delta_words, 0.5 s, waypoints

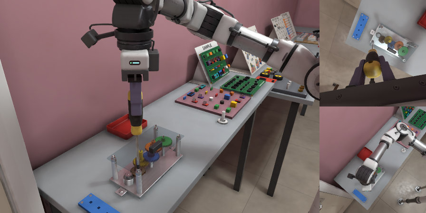R -48 222 454, -1 100 1, -9 -1 100, 31. Base. Camera 1275, 0 44 90, 100 -1 0

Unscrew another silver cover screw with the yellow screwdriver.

R left 1 up 6 away 1 ccw 30 close 9 B500500500
